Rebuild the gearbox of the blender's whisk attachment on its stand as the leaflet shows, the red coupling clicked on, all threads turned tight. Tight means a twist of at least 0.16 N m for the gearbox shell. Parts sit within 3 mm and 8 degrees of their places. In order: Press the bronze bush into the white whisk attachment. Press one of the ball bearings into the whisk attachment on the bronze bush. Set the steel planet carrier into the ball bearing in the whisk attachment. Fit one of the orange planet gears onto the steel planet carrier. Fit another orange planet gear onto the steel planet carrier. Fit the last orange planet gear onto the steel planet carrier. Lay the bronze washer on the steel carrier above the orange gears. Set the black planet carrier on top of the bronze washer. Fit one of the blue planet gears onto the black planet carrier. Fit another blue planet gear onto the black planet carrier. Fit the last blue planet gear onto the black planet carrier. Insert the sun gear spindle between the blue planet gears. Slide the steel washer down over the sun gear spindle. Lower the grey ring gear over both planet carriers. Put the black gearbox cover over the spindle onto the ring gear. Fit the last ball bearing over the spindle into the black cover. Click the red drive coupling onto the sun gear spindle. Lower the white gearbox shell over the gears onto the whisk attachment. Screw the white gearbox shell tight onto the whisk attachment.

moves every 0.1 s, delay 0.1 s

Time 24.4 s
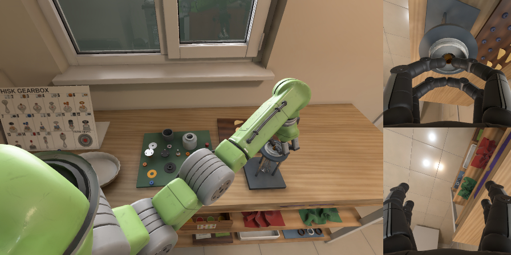C546 R646630276500600500463500593126t518426647i518574647m482574647r482426647e585595238 L582629354525597508469500595008t519514632i518490631m482493630r482507630e509590302 E528546

Lt500504499i500495500m500493500r500507500
Lt500506499i500492500m500489501r500511501
Lt500503499
Lt500501499
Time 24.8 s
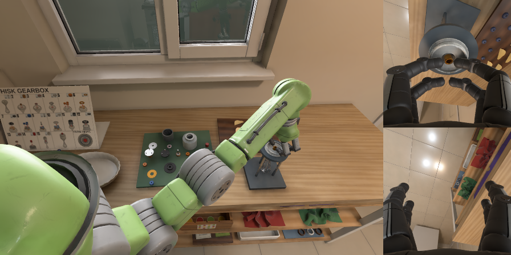C546 R646630276500600500463500593126t518426647i518574647m482574647r482426647e585595238 L582629354525597508469500595020t519520632i518484631m482485630r482515630e509590302 E528546

hold
hold
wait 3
L498497500t500503500i500496500m500496500r500504500
L498495500t500509501i500491500m500490500r500510500
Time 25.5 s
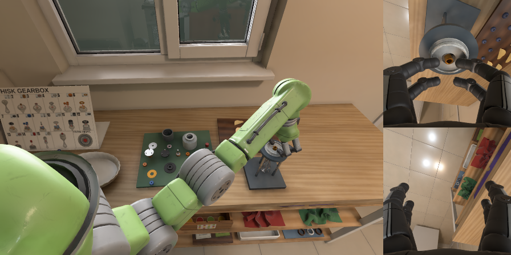C546 R646630276500600500463500593126t518426647i518574647m482574647r482426647e585595238 L582629354525597508469500595023t519520631i518481631m482481631r482519631e509590302 E528546

L498492500t500513502i500486502m500485502r500515502
L498489500t500514507i500483510m500483510r500517510
L496487503502500499500t500517515i500485514m500485514r500515514
L495489506504500498500t500513513i500487512m500487512r500513512
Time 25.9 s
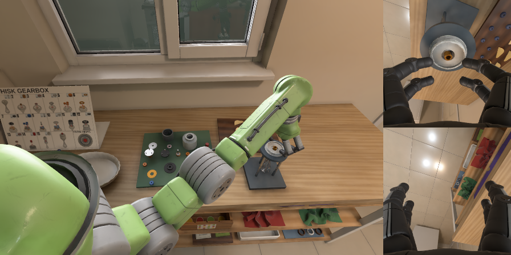C546 R646630276500600500463500593126t518426647i518574647m482574647r482426647e585595238 L582625355525596508469500595055t519535636i518464638m482463638r482536638e509588302 E528546

L494492509504499497500r500507506
L493494511504499496500
L492496512505499496500
L493497512505499497500
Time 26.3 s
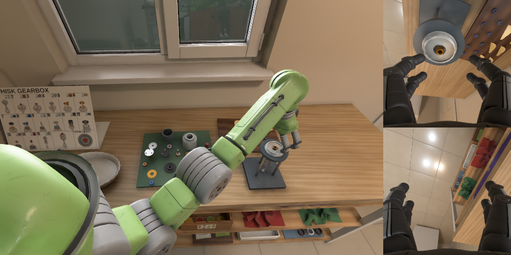C546 R646630276500600500463500593126t518426647i518574647m482574647r482426647e585595238 L580622359529595514469496595075t519545647i518454647m482454647r482546647e507589302 E528546

L493497510504499497500
L494497509503499497500
L495498506503499498500
L496499504
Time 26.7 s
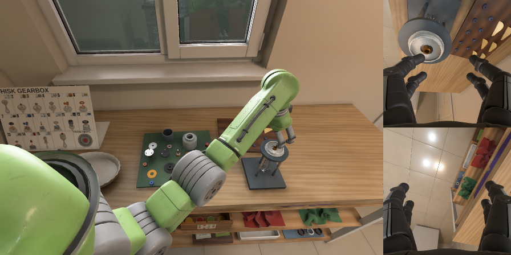C546 R647630276500600500463500593126t518426647i518574647m482574647r482426647e585595238 L578621364533592520467492594076t519546647i518454647m482454647r482546647e505592302 E528546

hold
hold
hold
L498501500
L498503500
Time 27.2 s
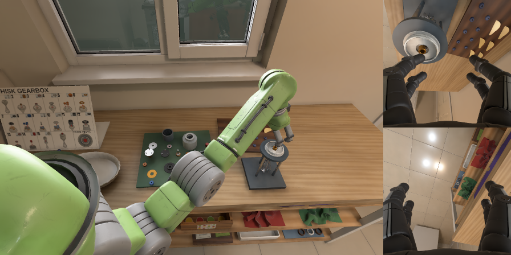C546 R647630276500600500463500593126t518426647i518574647m482574647r482426647e585595238 L578621365533592521466490594076t519546647i518454647m482454647r482546647e504593302 E528546

L498504500
L498505500
L498506500
L498506500
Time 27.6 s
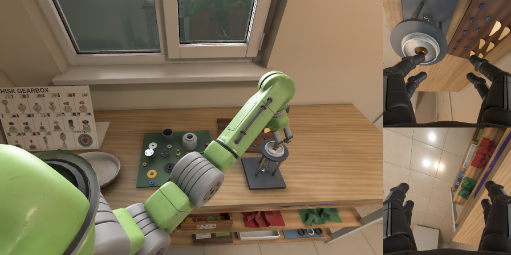C546 R647630276500600500463500593126t518426647i518574647m482574647r482426647e585595238 L578623365533592522466490594075t519546647i518454647m482454647r482546647e504594302 E528546

L498508499
L499511500
L499513500
L499516500i500498501
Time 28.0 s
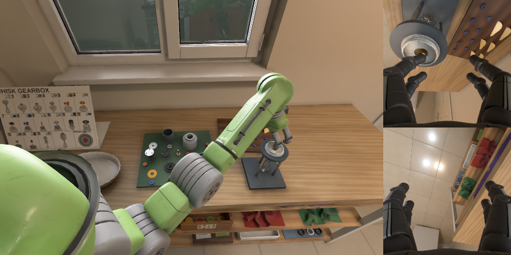C546 R647630276500600500463500593126t518426647i518574647m482574647r482426647e585595239 L578624366534591521466491594074t519546647i518456646m482454647r482546647e504595303 E528546

L499519501501500501500
L498521501i500496502
L499523500
L499522501i500497503
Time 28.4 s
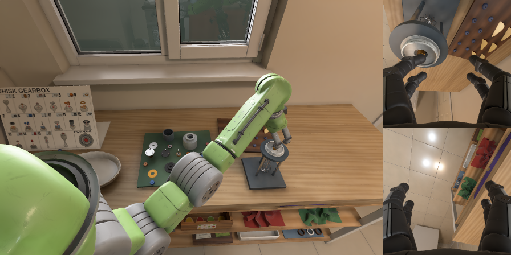C546 R647630277500600500463500593126t518426647i518574647m482574647r482426647e586595240 L578626366535591520466493594075t519546647i518455645m482454647r482546647e504595304 E528546

L498520500
L498523500i500497504
hold
Li500496504
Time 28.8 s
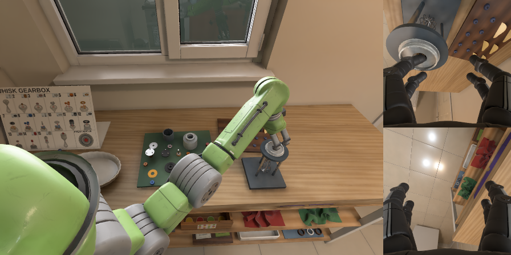C546 R647629277500600500463500593126t518426647i518574647m482574647r482426647e586595240 L578627366536591519466493594075t519546647i518455645m482454647r482546647e504596304 E528546

L499523501
Li500495504
Li500495504
L499519500i500494504
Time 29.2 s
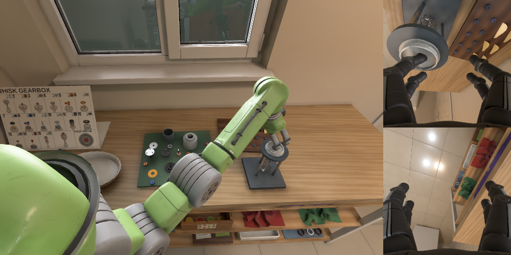C546 R647629277500600500463500593126t518426647i518574647m482574647r482426647e586595240 L578627367536591519466494594074t519546647i518455645m482454647r482546647e504596305 E528546

L499515500i500494504
L500510500
L500504499
L500498499i500494502
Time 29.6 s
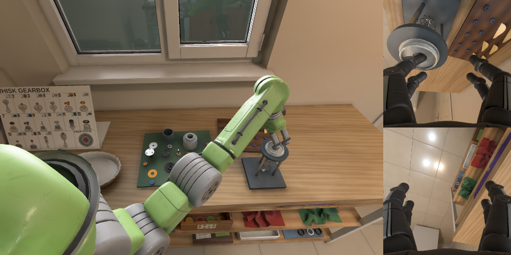C546 R647630277500600500463500593126t518426647i518574647m482574647r482426647e586595239 L578627366535592519466494594075t519546647i518455648m482454647r482546647e504596304 E528546

L501492498i500494501
L501489497i500495500
L499488498i500502498
L497491498i500504498
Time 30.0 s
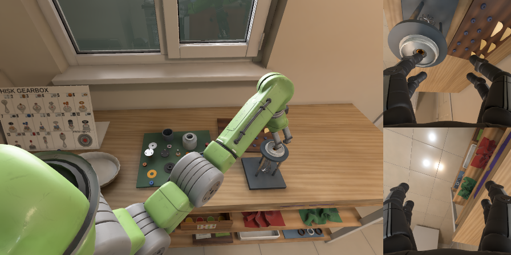C546 R646630276500600500463500593126t518426647i518574647m482574647r482426647e585594238 L578623365534592521466491594081t519546647i518449649m482454647r482546647e504594302 E528546

L497494499i500504498
L498497500
Li500501499
hold
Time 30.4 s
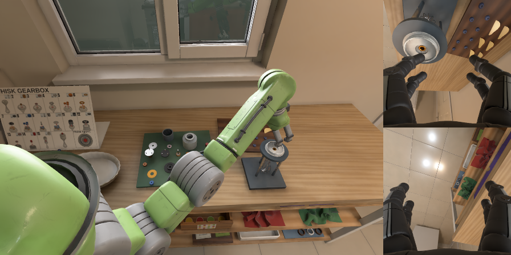C546 R647630276500600500463500593126t518426647i518574647m482574647r482426647e585594238 L578621365534592522466490594076t519545647i518454647m482454647r482546647e504593303 E528546

hold
L494494501500498500500t500498499i500502499m500503499r500497499
L488491504500495500500t500493493i500508492m500508492r500492492
L481493506499490500500t500490488i500512485m500512486r500488486
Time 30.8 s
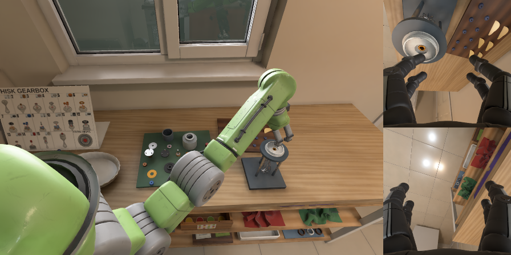C546 R646630276500600500463500593126t518426647i518574647m482574647r482426647e585594238 L576620366533592522464490593072t519544646i518456646m482456646r482544646e503592303 E528546

L474498507498486501500t500489486i500512486m500512486r500488486
L469502506498484501500t500490490i500510491m500511491r500489491
L465507505497483501500i500509497m500510496r500491496
L462513502497482501500t500497499i500504499m500503499r500497499
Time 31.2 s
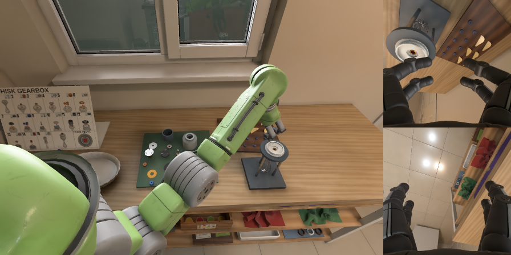C546 R646630276500600500463500593126t518426647i518574647m482574647r482426647e585594238 L565620369527593526445492583042t519530631i518471631m482471631r482528631e498593301 E528546

L461518499497482501500t500497500i500504500m500504500r500496500
L460522497497482501500t500500502i500501500m500501500r500499500
L460525496497482501500t500495498i500512496m500512496r500488496
L460528494497482501500t500498499i500501500m500501500r500499500
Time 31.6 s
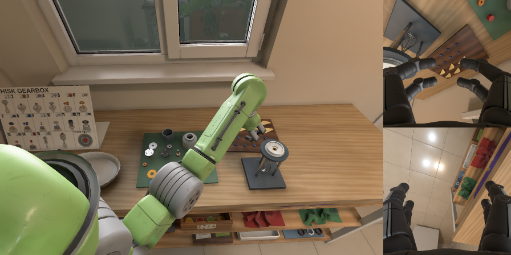C546 R647630276500600500463500593126t518426647i518574647m482574647r482426647e585594238 L550627369520594528427495568035t519527631i518475630m482476630r482525630e491598297 E528546

L459530492497482501500t500494497i500507498m500507498r500493498
L459531490497482500500t500499501i500495502m500496502r500504502
L459532488498482500500t500500501
L459532486498483500500
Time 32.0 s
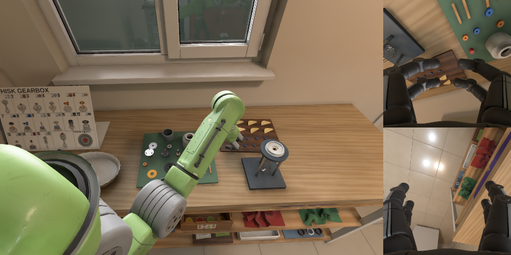C546 R647630276500600500463500593126t518426647i518574647m482574647r482426647e585594238 L530642365511595529409498542027t519523630i518480630m482480630r482520629e479607286 E528546

L459532484497483500500
L459531483497483500500m500499500
L460532481497484499500m500499500
L465530482498487499500
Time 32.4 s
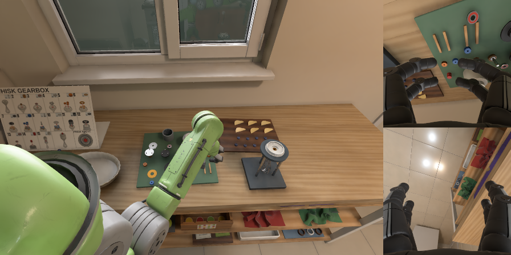C546 R647630276500600500463500593126t518426647i518574647m482574647r482426647e585595239 L514654360505596527402499521031t519524631i518476631m482477631r482523630e472611278 E528546

L472527484499492500500
L482521489
L491515494
L496508498
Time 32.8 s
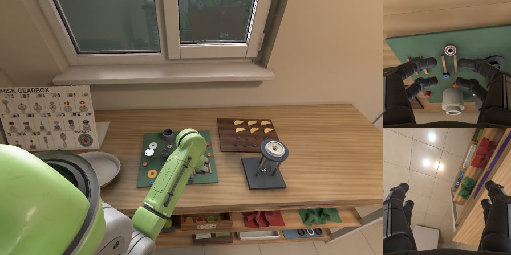C546 R647630277500600500463500593126t518426647i518574647m482574647r482426647e586595239 L502667353502597526400500508031t519524631i518476631m482477631r482523630e465616268 E528546

L499503499
hold
hold
L499502499
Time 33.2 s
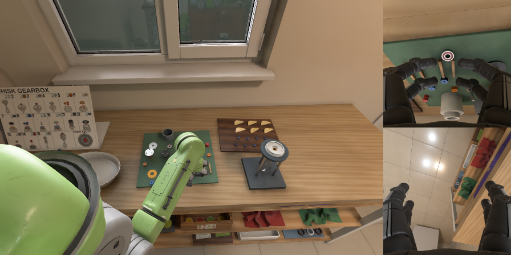C546 R647630276500600500463500593126t518426647i518574647m482574647r482426647e585595239 L501668353502597526400500508031t519524631i518476631m482477631r482523630e465616268 E528546

L499505500
Re500499500 L499506500e501508501
L499505500
L500504499
